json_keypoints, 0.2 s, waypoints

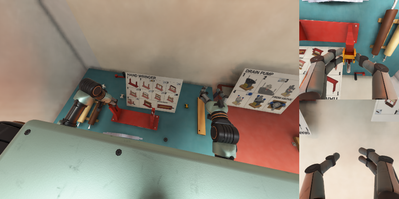R 482 -241 398, 98 2 -19, -3 100 -6, 46, tips 0 -32 146, 12 31 147, -12 31 147. L 383 323 232, 17 -1 -99, 0 100 -1, 25, tips 0 21 145, 12 -21 146, -12 -21 146. Base. Camera 116 13 860, 48 9 -87, 19 -98 0
{"right": {"points": [363.9, -242.6, 420.7, 482.6, -273.7, 399.9, 480.7, -207.5, 395.9], "thumb": [0.0, -32.2, 145.8], "index": [11.5, 31.2, 146.7], "middle": [-11.5, 31.2, 146.7]}, "left": {"points": [362.5, 324.3, 350.4, 383.2, 345.9, 232.0, 383.0, 300.9, 232.3], "thumb": [0.0, 21.3, 145.0], "index": [11.5, -20.8, 146.3], "middle": [-11.5, -20.8, 146.4]}, "base": [0.0, 0.0, 0.000]}

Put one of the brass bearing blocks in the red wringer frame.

{"right": {"points": [363.9, -242.6, 420.7, 482.6, -273.8, 399.9, 480.7, -207.3, 395.9], "thumb": [0.0, -32.4, 145.8], "index": [11.5, 31.5, 146.7], "middle": [-11.5, 31.5, 146.7]}, "left": {"points": [356.6, 324.8, 341.7, 383.4, 338.7, 224.6, 383.3, 308.3, 224.9], "thumb": [0.0, 6.6, 139.7], "index": [11.5, -9.6, 142.9], "middle": [-11.5, -9.7, 143.0]}, "base": [0.1, 0.2, 0.000]}
